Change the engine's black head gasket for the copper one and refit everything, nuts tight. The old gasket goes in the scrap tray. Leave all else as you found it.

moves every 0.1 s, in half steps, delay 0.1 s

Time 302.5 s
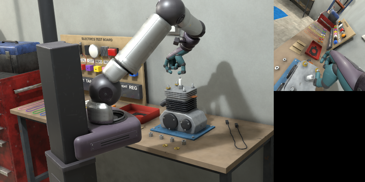C516 R530604672500600500430500571020t517522607i517571608m507543574r490540566l479539560e519525577

R446500345501530502500
R449508348501532502500
R450522352498534501500
R453546361498532501500e355452470
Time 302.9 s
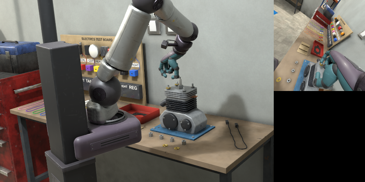C516 R521603647500600501444499583020t517522607i517571608m507543574r490540566l479539560e499513558

R458580379498524501500e412474482
R469612405498516501500
R480638439
R491652465
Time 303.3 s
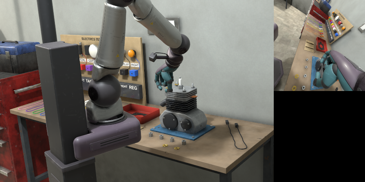C516 R514613628500600500457500590020t517522607i517571608m507543574r490540566l479539560e483508553

R494660487
R497662495500500500500
R498660499
R496646499
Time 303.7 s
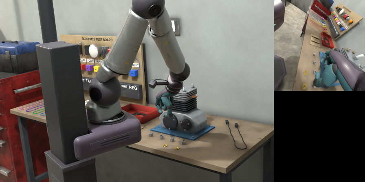C516 R513638623500600500458500591020t517522607i517571608m507543574r490540566l479539560e506519548

R496616499
R496582499
R498544499
hold
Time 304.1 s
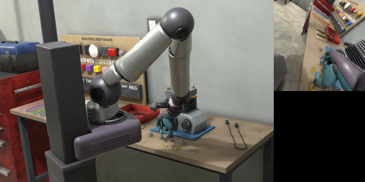C516 R513659623499600500458500591020t517522607i517571608m507543574r490540566l479539560e525536548

hold
hold
hold
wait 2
R498518499
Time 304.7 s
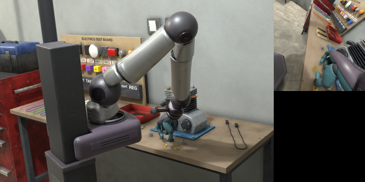C516 R513661623500600500458500591020t517522607i517571608m507543574r490540566l479539560e527538549

R498536499
R498544501
R500538500t501505500i501494500
R500524500
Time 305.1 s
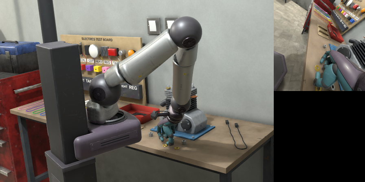C516 R513666623500600500458500591020t517523607i517571608m507543574r490540566l479539560e530542549

Ri500494500
Ri500494500
R498500499t500501500i500495500
Rt500502500i501495500
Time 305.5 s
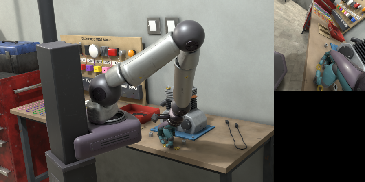C516 R513668623500600500458500591011t518528607i518563608m507543574r490540566l479539560e532545549

Rt500503500i501495500
Rt500504500i501495500
Rt500501499i500498499
Rt500504497i500496497m500500497r500500498l500500498
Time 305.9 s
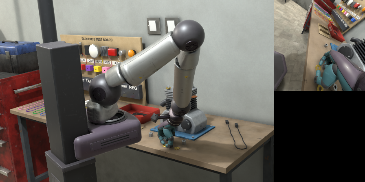C516 R513668623500600500458500591008t518529608i518560609m507543574r490540566l479539560e532545549

Rr500500497
Ri501496498m500500497l501500497
Rm500500497r500500497
Rt500502498m500500497r500500497l501500498
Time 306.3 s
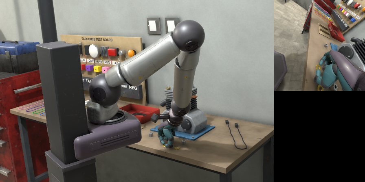C516 R513668623500600500458500591008t518530607i518561608m507543571r490540563l479540557e532545549

Rm500500497l500500498
Rm500500497r500500497l500500498
hold
R498494501t499502498m500501497r500501498l500501498
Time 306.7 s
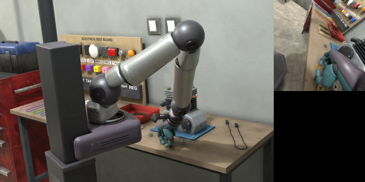C516 R513668623500600500458500591008t518530607i518561608m507544567r490540560l479540555e532545549

R498482499
R498466499
R498450499r500501499l500501499
R500424500e442426499
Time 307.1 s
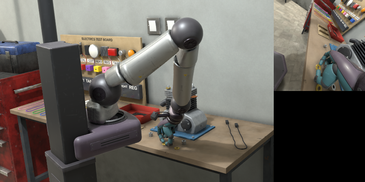C516 R513665623500600500458500591008t518530607i518561608m507545564r490541559l478541553e531543549

R500390500
R500360500
R498340499
R498330499
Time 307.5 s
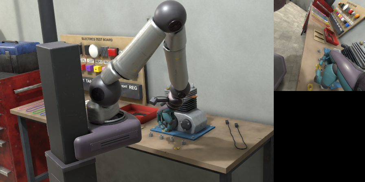C516 R513648623500600500458500591008t518530607i518561608m507545564r490541558l478541552e518529548

R499326498
R506330509e328412531
R519336526
R540358556e432466541
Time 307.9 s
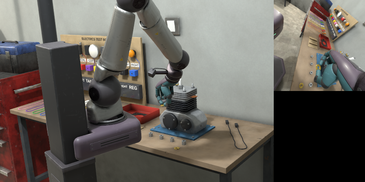C516 R514621624501600500458500591008t518530607i518561608m507545564r490541558l478541552e491511549

R566390586e520498528
R589428611
R604462626
R608486633
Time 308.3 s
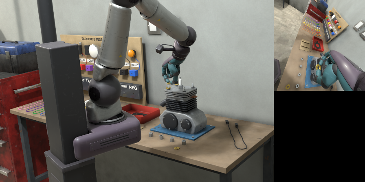C516 R524604637500600500458500591008t518530607i518561608m507545564r490541558l478541552e487508555

R608498635
R605510631
R596526621
R575544594
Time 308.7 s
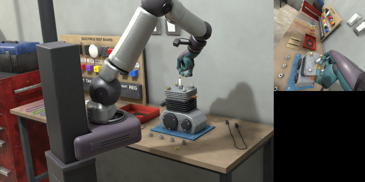C516 R542603658499600500458500591008t518530607i518561608m507545564r490541558l478541552e510518564

R546558556
R521554523
hold
R500516500
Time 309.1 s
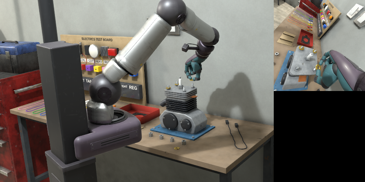C516 R549612668499600500458500591008t518530607i518561608m507545564r490541558l478541552e522527574

hold
R499500498
hold
hold
hold
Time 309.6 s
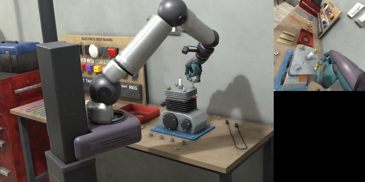C516 R549613668500600500458500591008t518530607i518561608m507545564r490541558l478541552e522527574

R499506498
R499512498
R499518498
R498518499t499501499i501494497r500501499
R498520499
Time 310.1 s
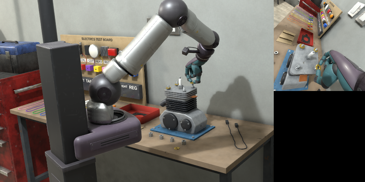C516 R550615668500600500458500591008t518530607i518561608m507545564r490541558l478541552e523528574

R498520499i501496497
Rt500501499i500499499r500499500
R499508498t500499500i500502501r500499501
Rt500497500i499504501
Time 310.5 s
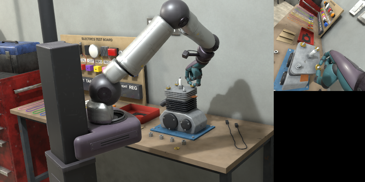C516 R549618668500600500458500591008t517529607i518561608m507545564r490542557l478541552e524529575

Rt500494500i500506500
Rt500494500i499509499m500499504r500500503l500499502
Rm500499507r500500504l501497503
Rt499498500m500499507r500499503l501498504
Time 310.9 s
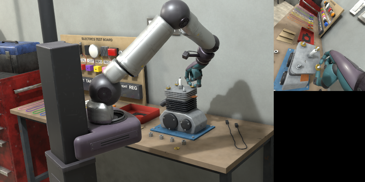C516 R550618668500600500458500591017t517524607i518567608m507544565r490541559l478541553e524530575

R498498499m500500505r500500502l500500502
Rm499500503r500500502l500500502
Rl500500502
Rm500500501r500500502
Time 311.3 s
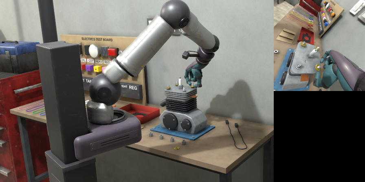C516 R550618668500600500458500591020t517522607i517572608m506543573r490541562l478539556e524530575

Rr500500502l500500502
hold
Rr500500502
R499488498r500499501
R499470498
R499446496500498500500
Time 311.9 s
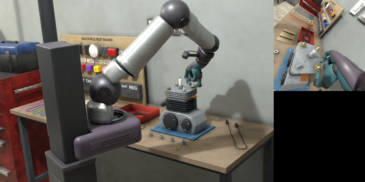C516 R550618668500600500458500591020t517522607i517572608m506543574r490540566l478539559e524529575

R496422491500492500500
R483418465500488500500
R465434424500486500500
R445460386500488500500
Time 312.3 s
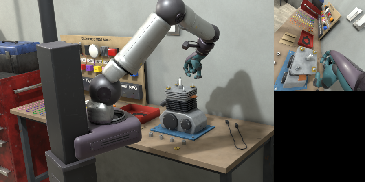C516 R549607665500600500454500589020t517522607i517572608m506543574r490540566l478539559e521526573

R436480360500488500500
R430492353500490500500
R429500351498490501500
R430512353498490501500
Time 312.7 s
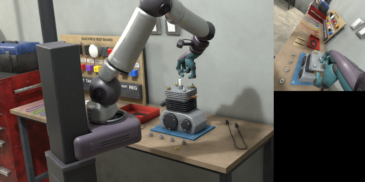C516 R539603644501600501449500586021t517522607i517572608m506543574r490540566l478539559e508517560

R430528355499488502500
R436556368501490502500
R448588390501492502500
R462620419
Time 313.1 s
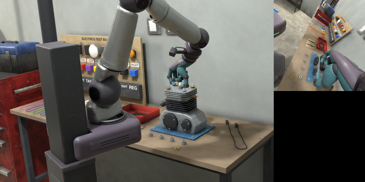C516 R528608622500600500444500583020t517522607i517572608m506543574r490540566l478539559e493512550

R477642452
R488654476
R494660491
R495660497
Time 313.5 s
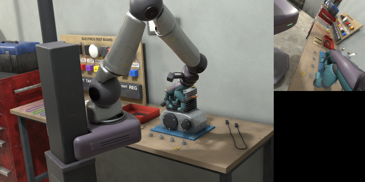C516 R524630614500600501443499582021t517522607i517572608m506543574r490540566l478539559e501518543

R496654499
R496636499
R498608499
R498572499
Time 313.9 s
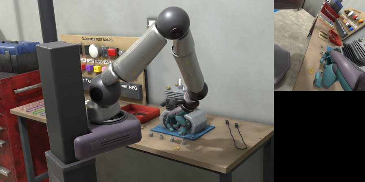C516 R524654614499600500443499582021t517522607i517572608m506543574r490540566l478539559e520533542

hold
R498514501
hold
hold
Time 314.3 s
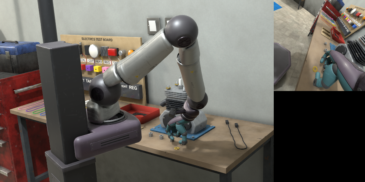C516 R524661614500600500443500582021t517522607i517572608m506543574r490540566l478539559e526540542

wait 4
R498518499
R498534499
R498544499
R498538501t501505500i500495500
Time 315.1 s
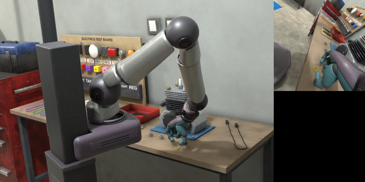C516 R524663614500600500443500582021t517522607i517572608m506543574r490540566l478539559e527542543

hold
Ri500495500
R498502499i500495500
Rt500501499i501495500
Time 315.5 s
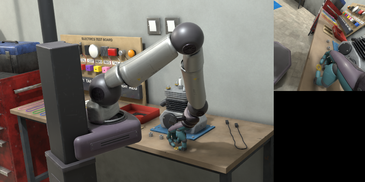C516 R524668614500600500443500582014t517526607i517567608m506543574r490540566l478539559e530546543

Rt500502499i501495500
Rt500503500i501495500
Rt500504500i500495500
Rt500501499i500499499
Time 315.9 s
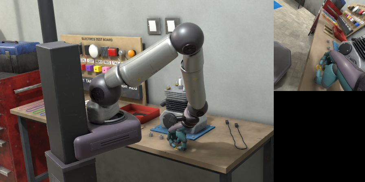C516 R524668614500600500443500582009t517528606i518562608m506543574r490540566l478539559e530546543

Rt500503498i500497498m500500498r500501498l501500498
Rm500500497r500500497
Rt500504498i501495498m500500497l501501497
Rm500500497r500500497
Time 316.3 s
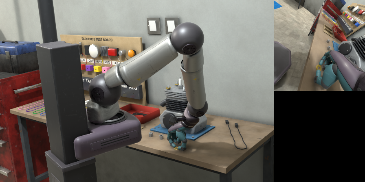C516 R524668614500600500443500582009t518529607i518562608m507543572r491540564l479539558e530546543

Rm500500497r500500497l500500498
Rt500503498m500500497l500500498
Rm500500497r499500497l500500498
hold
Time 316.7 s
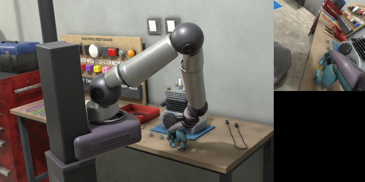C516 R524668614500600500443500582008t518529607i518562608m507543568r491540561l479540555e530546543

R498494501m500501498r500501498l500501498
R498484501
R498470501
R499458498t499503498m500500499r499501499
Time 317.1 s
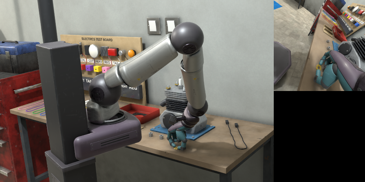C516 R524668614500600500443500582009t518530607i518562608m507544566r490541558l479541553e530545543

R499434498500502500500
R499406498500504500500
R498374501500504500500
R498354501500504500500e392396498
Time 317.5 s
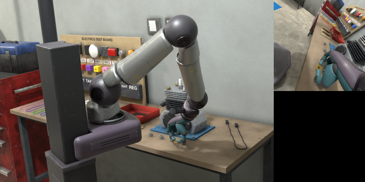C516 R524659614500600500444500583009t518530607i518562609m507544565r490542558l478541552e524538542

R498342501500506500500
R499338504
R502344516500510500500
R509356535500518500500
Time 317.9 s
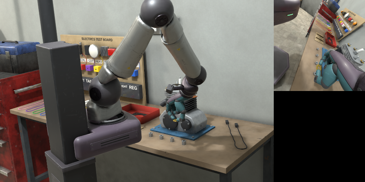C516 R524635614500600500446500584009t518530607i518562609m507544565r490542558l478541552e506522542

R517382556501536502500
R523414572501560502500
R529444585501582502500
R534468598500594500500
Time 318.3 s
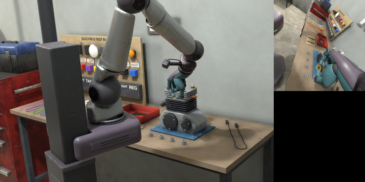C516 R527615621500600500461500592009t518530607i518562609m507544565r490542558l478541552e490511548

R536484606500596500500
R537494610500596500500
R536498604502590499500e488486580
R531500587501578498500e492490572
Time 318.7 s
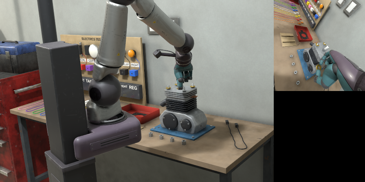C516 R532611637499600499510502599009t518530607i518562609m507544565r490542558l478541552e483506560

R525500570503564497500e492494564
R519502557503556497500e486494566
R514506544501548498500e480496565
R508510529501544498500e475496561
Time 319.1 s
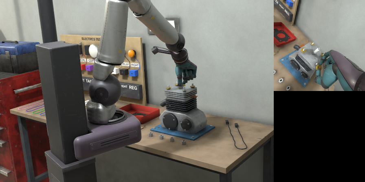C516 R537611650499600499548501588009t518530607i518562609m507544565r490542558l478541552e482505571

R504508514501532498500
R501504504
hold
hold
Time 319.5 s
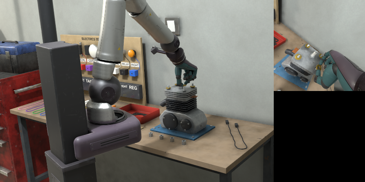C516 R538613654500600500564500577009t518530607i518562609m507544565r490542558l478541552e479504579

hold
R499500498
hold
R499502498
R499508498
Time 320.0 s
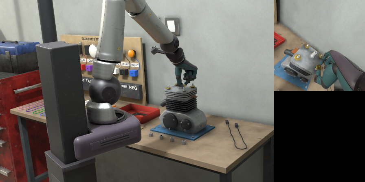C516 R538613654500600500565500576009t518530607i518562609m507544565r490542558l478541552e479504579

R499514498
R499518498
R499518498
R499520496
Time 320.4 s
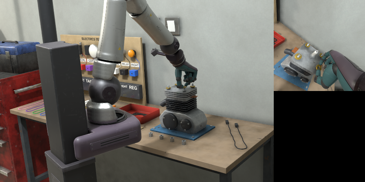C516 R538615654500600500565500576009t518530607i518562608m507544565r490542558l478541552e480505580

R499518496t499502499i500497499
R499514498t500500501i500501500
Rt500498500i500503500
Rt500495501i499505500
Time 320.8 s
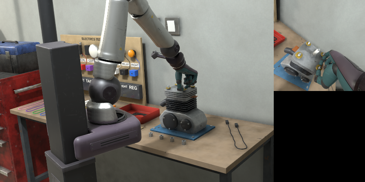C516 R538618654500600500565500576008t517530607i518562608m507544565r490542558l478541552e482505582

Rt500491500i499510500m500500502r500500502l500500501
Rt500494500i499508500m500499505r500500503l501498503
Rm500500506r500500504l501497503
Rm500500506r500500502l501498503
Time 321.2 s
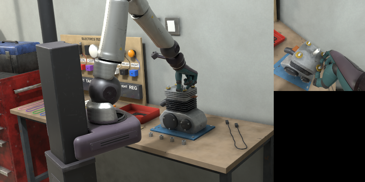C516 R538618654500600500565500576020t517522607i517571608m507543568r490541560l479540554e482505582

Ri500500499m500500504r500500502
Rt499500499m500500503r500500502l500500502
Rr500500502
Rr500500502l500500502
Rr500500502
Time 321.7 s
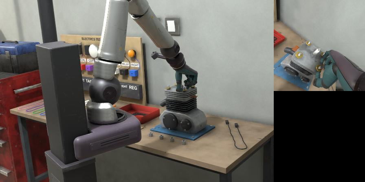C516 R538618654500600500565500576021t516522606i517572607m507544574r490541564l479538558e482505582

hold
R497496497l500501501
R497480497r500499501
R497458497
R499440498
R499434498
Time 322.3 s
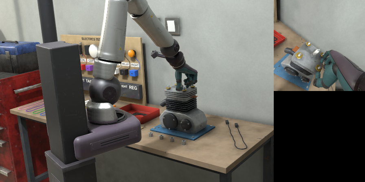C516 R538616654500600500565500576021t516522606i517572607m507544574r490540566l478539559e481505581

R499448498
R499468498
hold
hold
